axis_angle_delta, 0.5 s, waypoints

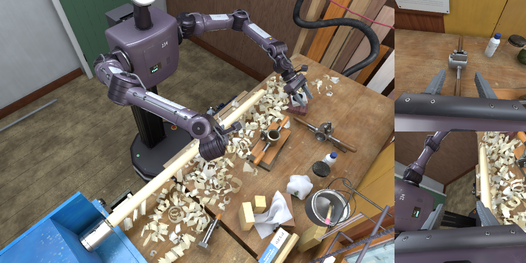R 559 -85 327, -53 71 -46, 74 13 -67, 66. L 719 406 177, 84 1 -55, 1 -100 0, 60. Camera 917 -548 1065, -41 41 -81, 71 70 0

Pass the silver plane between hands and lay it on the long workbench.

done
